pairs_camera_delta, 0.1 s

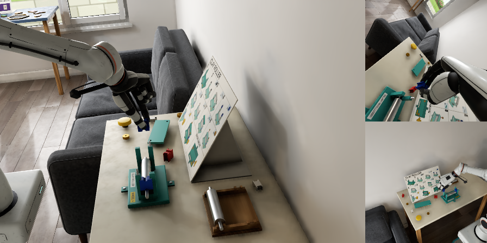R -127 -3 1253, 40 79 45, -4 -48 88, 14, tips 21 49 176, 34 84 178, 9 85 178, -15 60 80, -31 60 72. Base. Camera 730, -8 -89 -45

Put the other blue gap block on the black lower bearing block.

position x=-6 y=+31 z=-19 rotation rx=-1.2 ry=-3.9 rz=-0.6 grip=-14 thumb thumb_x=+1 thumb_y=+13 thumb_z=-4 index index_x=-2 index_y=-8 index_z=-3 middle middle_x=+0 middle_y=-5 middle_z=-2 ring ring_x=+0 ring_y=+0 ring_z=+0 little little_x=+1 little_y=-1 little_z=+0 | base forward=+0 left=+0 turn_left=+0.0
